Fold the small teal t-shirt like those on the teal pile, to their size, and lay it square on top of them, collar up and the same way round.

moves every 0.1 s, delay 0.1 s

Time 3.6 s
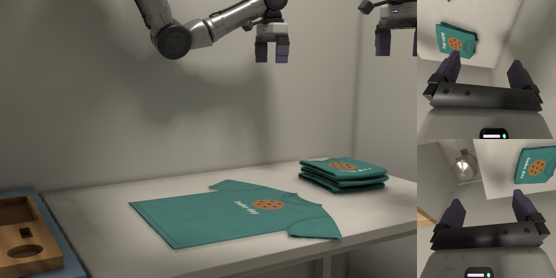C510 R609499527500600500454500589094e573460454 L547505614500600500454500589094e473487596

R500486500e499482500 L500486500e498481499
R500493500e499489500 L500493500e499488499
hold
hold
hold
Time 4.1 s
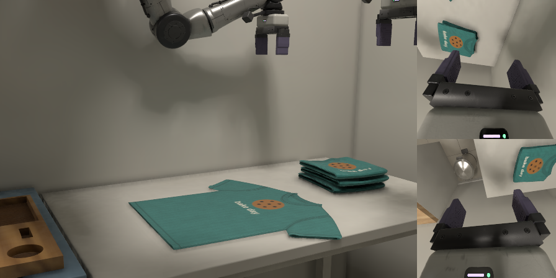C510 R609496527500600500454500589094e573455454 L547501614500600500454500589094e472482596

hold
hold
L500501500
L498504499500501500500
L496509497500502500500
L493514495500504500500e491506494
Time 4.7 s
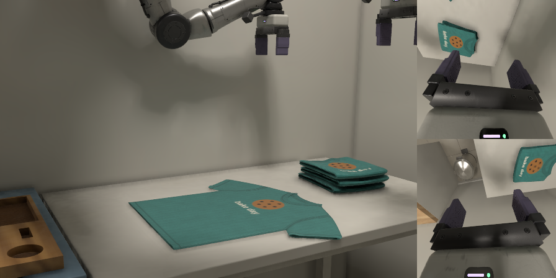C510 R609495527500600500454500589094e573455454 L547502614500600500455500589094e471483595

L490520493500506500500e487509490
L487526490500507500500e483511488
L483532489500508500500e479513487
L480535486500509500500e475513485
L476538483501511500500e472514482
